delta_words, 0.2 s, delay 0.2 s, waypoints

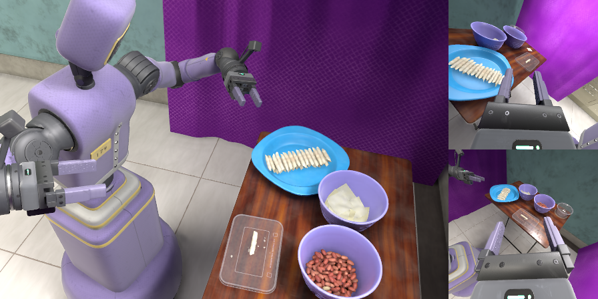R -194 421 368, 89 25 38, 44 -26 -86, 68. L 61 566 742, 30 7 -95, -90 -32 -31, 35. Camera 718, 0 70 71, 100 0 0

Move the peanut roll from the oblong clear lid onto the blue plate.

R away 1 tipaway 0 L right 27 down 41 near 89 tipaway 6 cw 10 tipright 8 close 11
